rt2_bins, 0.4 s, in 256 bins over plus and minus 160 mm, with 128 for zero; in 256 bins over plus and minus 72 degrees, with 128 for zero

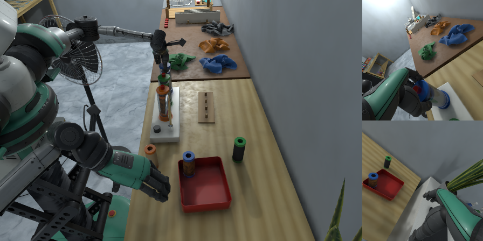R 421 -252 304, 0 0 -100, 100 0 0, 96, tips 15 -12 123, 21 106 124, 4 106 125, -13 107 122, -28 104 102. L 437 513 184, -1 0 -100, 4 -100 0, 49, tips 16 -16 124, 21 -80 125, 3 -80 125, -13 -73 122, -27 -86 110. Base. Camera 539 -586 806, -3 75 -66, 100 0 -4

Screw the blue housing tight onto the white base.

0 128 128 128 128 128 128 0 128 128 128 128 128 128 128 128 128 128 128 128 128 128 128 128 127 127 127 128 45 162 124 153 140 129 115 133 128 120 131 128 128 128 128 127 128 128 128 128
